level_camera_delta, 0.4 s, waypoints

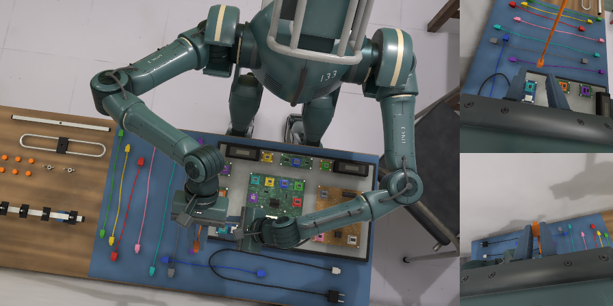R -63 1008 16, -10 71 -70, -99 1 15, 13. L -3 1256 61, -70 71 9, 14 1 99, 34. Base. Camera 1420, 1 98 21, 100 -1 0

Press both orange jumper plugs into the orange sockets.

R500500500500500500487 L492508505504502500500 B500500500
